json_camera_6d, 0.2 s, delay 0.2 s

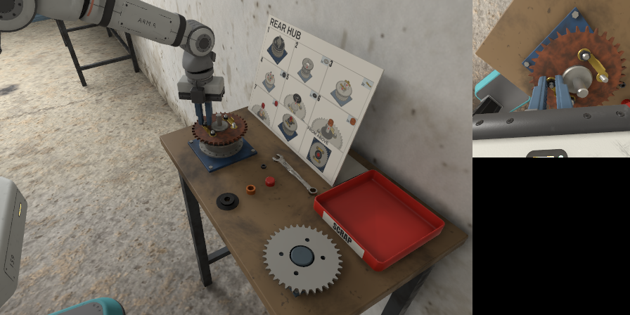R -85 -103 911, 4 76 65, 99 8 -15, 12. Base. Camera 605, -4 -76 -65
{"arm": {"position": [-0.085, -0.103, 0.911], "rotation": [0.167, -0.644, 0.747, 0.985, 0.080, -0.152], "gripper": 0.012}, "base": [0.000, 0.000, 0.000]}

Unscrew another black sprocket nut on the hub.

{"arm": {"position": [-0.089, -0.102, 0.911], "rotation": [-0.729, -0.418, 0.542, 0.683, -0.492, 0.540], "gripper": 0.009}, "base": [0.000, 0.000, 0.000]}
